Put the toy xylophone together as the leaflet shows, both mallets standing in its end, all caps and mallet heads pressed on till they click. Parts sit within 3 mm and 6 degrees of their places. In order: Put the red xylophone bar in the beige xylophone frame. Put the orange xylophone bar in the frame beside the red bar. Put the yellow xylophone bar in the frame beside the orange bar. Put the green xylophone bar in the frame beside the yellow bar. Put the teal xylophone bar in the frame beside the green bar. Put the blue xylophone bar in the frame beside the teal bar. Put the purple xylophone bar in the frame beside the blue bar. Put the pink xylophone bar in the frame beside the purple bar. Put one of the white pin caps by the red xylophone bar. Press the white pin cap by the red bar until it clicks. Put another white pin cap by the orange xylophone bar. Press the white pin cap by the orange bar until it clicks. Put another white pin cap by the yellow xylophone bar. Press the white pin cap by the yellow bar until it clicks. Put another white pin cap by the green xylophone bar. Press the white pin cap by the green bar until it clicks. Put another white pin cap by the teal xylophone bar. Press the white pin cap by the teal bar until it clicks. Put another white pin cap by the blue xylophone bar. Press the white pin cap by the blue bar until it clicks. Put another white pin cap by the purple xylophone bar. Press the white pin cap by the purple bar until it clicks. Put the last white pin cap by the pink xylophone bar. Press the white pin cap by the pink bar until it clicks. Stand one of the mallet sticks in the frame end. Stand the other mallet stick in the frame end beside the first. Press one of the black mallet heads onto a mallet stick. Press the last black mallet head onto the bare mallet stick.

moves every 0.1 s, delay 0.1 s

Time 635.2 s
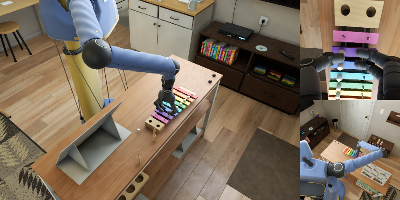C544 R530766500500600500420501560023t500476659i515522660m485522660e450626450

R498509501t500500501
R498508502
hold
Rt500499505
Rt500498506
R496505502
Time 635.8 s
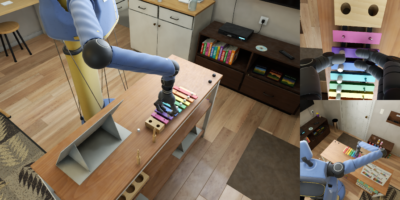C544 R530767499502600499420502561021t500478655i515522660m485522660e451626450

R496500503
R495493502t500497506
R490486497
R482481490
R471485484t500501498
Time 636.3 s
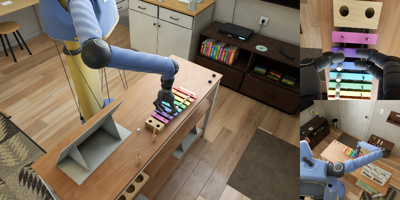C544 R528764499501600499420501560024t500475662i515522660m485522660e448625449

R461493479t500502497
R458500477e458496491
R459503476
R459505476t500500499
R459506477
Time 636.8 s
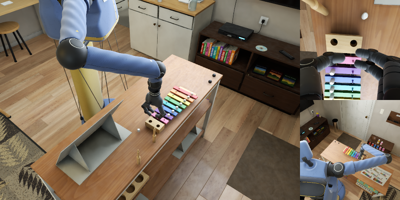C544 R509762487501600500420501560022t500477659i515522660m485521660e425622444

R460508477
R463510479
R473512486
R483512492
R494507497
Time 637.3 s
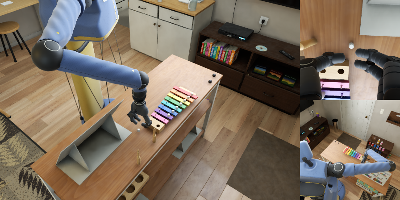C544 R490767475500600500420500560022t500477659i515522660m485522660e405623442

R498502500
hold
hold
hold
hold
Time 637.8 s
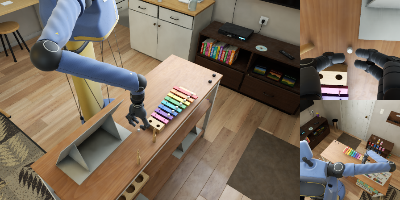C544 R488770474500600500420500560022t500477659i515522660m485522660e404623442

R499498501
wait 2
R500506500
R501515499
R501520499
R500520500
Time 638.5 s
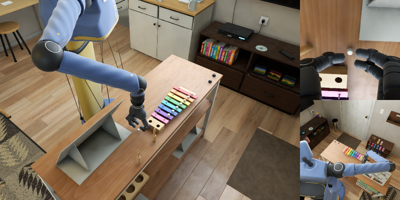C544 R488773473500600500420500560022t500477659i515522660m485522660e406624442

R499515501500500500500
R499508502
R499503501
hold
hold
